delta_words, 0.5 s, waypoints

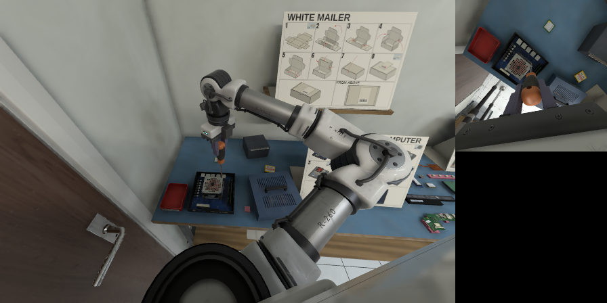R -28 379 393, 0 100 0, 65 0 76, 31. Base. Head -16 45. Camera 622, 0 71 71, 100 0 0

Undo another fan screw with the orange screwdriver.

R left 2 down 2 near 3 ccw 67 close 10 E500500
